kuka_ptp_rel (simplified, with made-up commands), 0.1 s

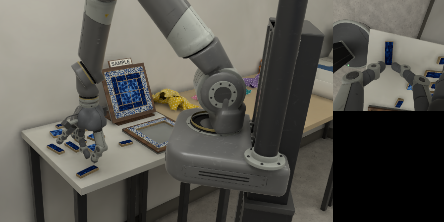R joints -12 33 -30 130 30 30 -26, 446 -106 865, -1 -1 -100, 86 -51 0, 13, tips 0 -19 176, 30 125 157, 0 17 178, -30 124 157. Torso joints 793. Base. Camera 53 917 1482, 14 -91 -39, -98 -17 6

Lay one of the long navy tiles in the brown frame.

PTP_REL {A1 -0.46, A2 0.26, A3 0.03, A4 -0.40, A5 -0.10, A6 0.22, A7 0.57}
GRIP(13.1)
